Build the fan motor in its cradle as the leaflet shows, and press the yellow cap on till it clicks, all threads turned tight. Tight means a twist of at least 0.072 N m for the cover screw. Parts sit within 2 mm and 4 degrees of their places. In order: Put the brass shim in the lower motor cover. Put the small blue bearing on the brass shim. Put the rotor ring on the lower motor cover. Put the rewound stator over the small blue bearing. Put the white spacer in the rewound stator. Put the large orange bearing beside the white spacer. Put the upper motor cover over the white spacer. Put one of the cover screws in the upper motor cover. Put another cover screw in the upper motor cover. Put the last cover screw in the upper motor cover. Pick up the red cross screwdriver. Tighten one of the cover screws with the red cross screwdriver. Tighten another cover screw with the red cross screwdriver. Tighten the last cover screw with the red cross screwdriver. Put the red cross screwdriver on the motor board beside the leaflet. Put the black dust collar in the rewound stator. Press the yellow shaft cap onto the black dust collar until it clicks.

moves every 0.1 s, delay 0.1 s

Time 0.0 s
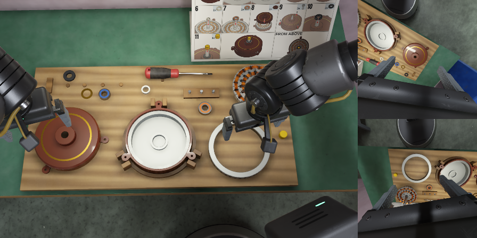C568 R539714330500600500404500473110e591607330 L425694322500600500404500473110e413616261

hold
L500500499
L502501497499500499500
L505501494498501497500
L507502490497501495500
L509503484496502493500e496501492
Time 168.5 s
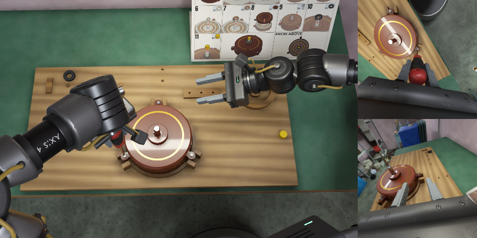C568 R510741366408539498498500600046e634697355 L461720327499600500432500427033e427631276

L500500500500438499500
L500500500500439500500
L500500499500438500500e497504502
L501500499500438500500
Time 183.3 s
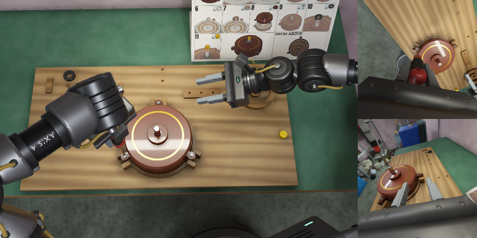C568 R510741366408539498498500600046e634697355 L461720327500600500572500569033e423638279

L500504500500522500500
L500501500500542501500e504495499
L500500500500553501500
L500500499500555500500
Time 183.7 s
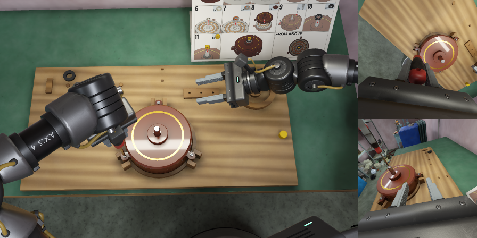C568 R510741366408539498498500600046e634697355 L461722327501600500589500546033e423638279

L500500499500556500500e504494497
L499500499500557500500
L500500499500556500500
L500500499500552501500
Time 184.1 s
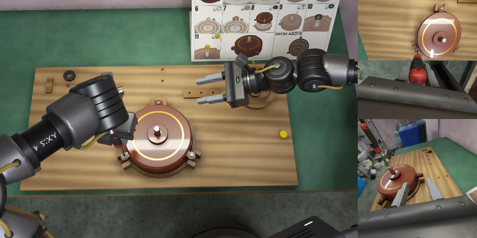C568 R510741366408539498498500600046e634697355 L461722327501600500595499470033e424636278

L500500500500534501500e504495499
L500500500500515500500
hold
hold
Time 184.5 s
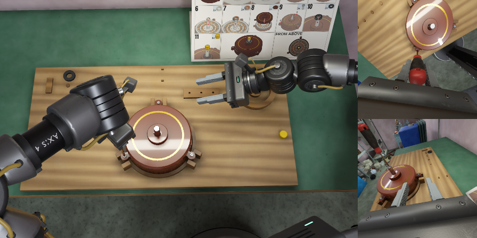C568 R510741366408539498498500600046e634697355 L461722327500600500570500428033e425634278

L500495500500498500500
L500491499500494500500
L502490495500487500500
L506494489500479500500
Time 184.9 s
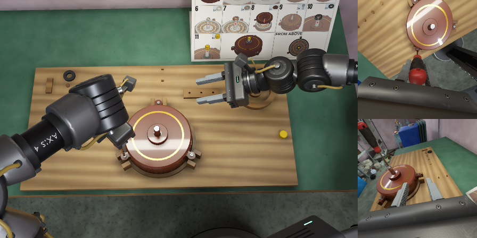C568 R509741366408539498498500600046e634697355 L461720327500600500572500430033e425634277

L512496483500465500500e499497495
L517497479500452500500e499496495
L521498478499444500500e501497497
L524498480499441500500e504498501
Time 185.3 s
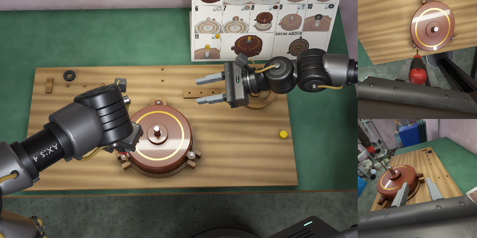C568 R509741366408539498498500600046e634697355 L465718321500600500595500469033e424632275

L528499484500440500500e508497505
L531500488500440500500e512496509
L532500492500440499500e516496513
L532499496500440499500e519496514
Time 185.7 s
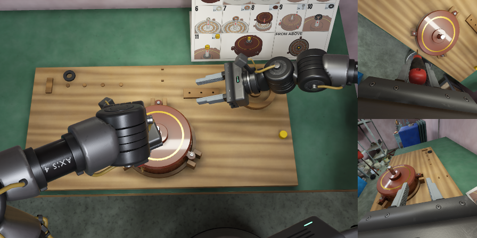C568 R510741366408539498498500600046e634697355 L476718314500600500587500549033e428631277

L532500501500441500500e522496516
L532500504499441500500e524498518
L532500508500440499500e525499519
L530500512500440499500e525500518
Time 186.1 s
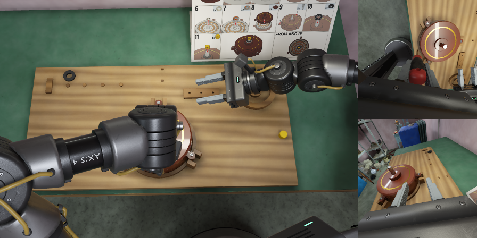C568 R510741366408539498498500600046e634697355 L489718314500600500521500598033e436630283

L528500515500439500500
L525499517500441500500
L520499520501445500500
L515500522501450500500e517506514
